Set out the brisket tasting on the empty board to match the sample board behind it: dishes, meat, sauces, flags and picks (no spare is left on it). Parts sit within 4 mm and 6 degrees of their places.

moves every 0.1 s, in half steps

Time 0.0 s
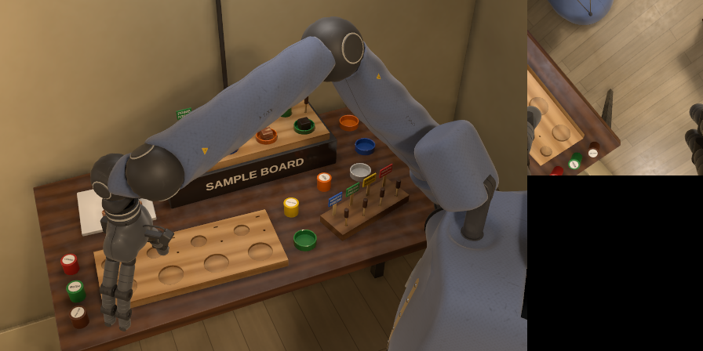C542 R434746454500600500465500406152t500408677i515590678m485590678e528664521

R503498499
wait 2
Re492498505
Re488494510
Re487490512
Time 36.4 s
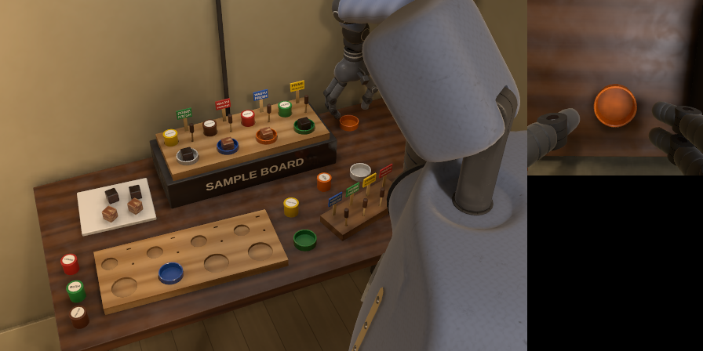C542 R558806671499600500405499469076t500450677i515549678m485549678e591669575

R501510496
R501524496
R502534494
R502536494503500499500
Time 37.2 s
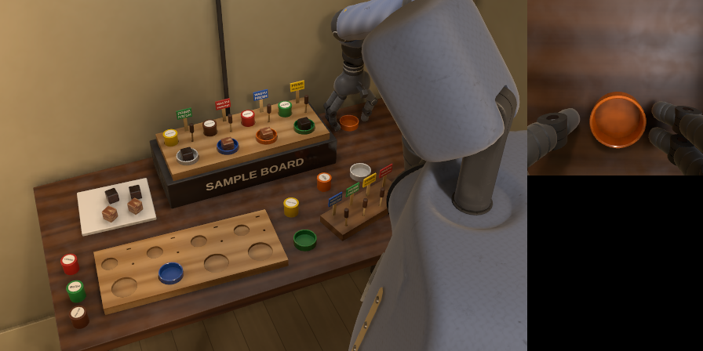C542 R559818671500600500405500469076t500450677i515549678m485549678e585672576

hold
Rt500504500i500496500m500496500
Rt500512500i500488500m500488500
Rt500512500m500488500
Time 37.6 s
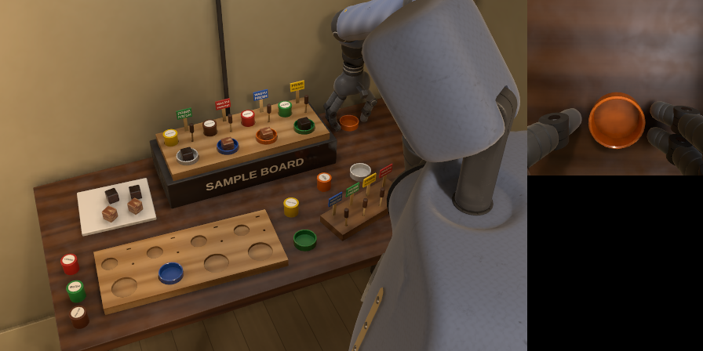C542 R558818671500600500405500469068t500454677i515545678m485545678e585672576

Rt500511500i500488500m500488500
Rt500503500i500498500m500498500
R501494496t500505498i500497499m500496499
Rt500506498
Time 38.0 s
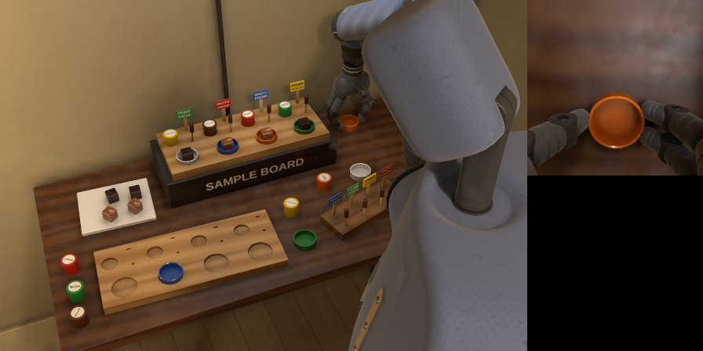C542 R558818671500600500405500469053t500462677i515537678m485538678e585672576

Rt500507499i500495500m500494499
Rt500506499
hold
Ri500496499
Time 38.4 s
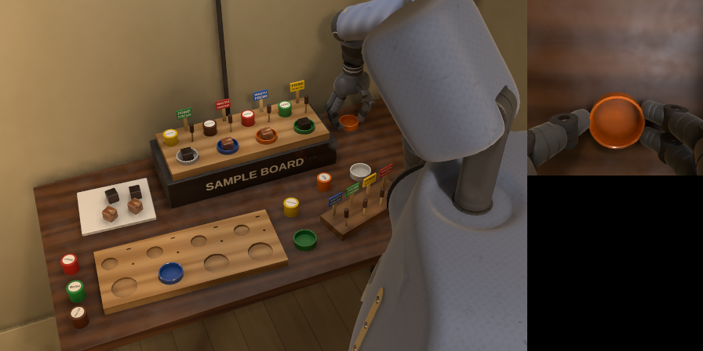C542 R558818671500600500405500469051t500463676i515536678m485537678e585672576

hold
hold
hold
R501492496
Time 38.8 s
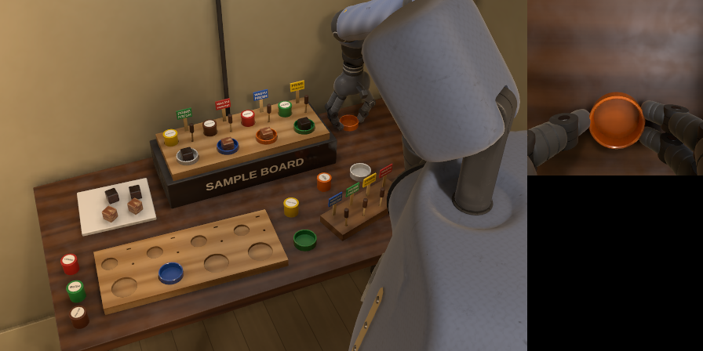C542 R558818671500600500405500469051t500463676i515536678m485537678e585672576

hold
hold
hold
R502472494
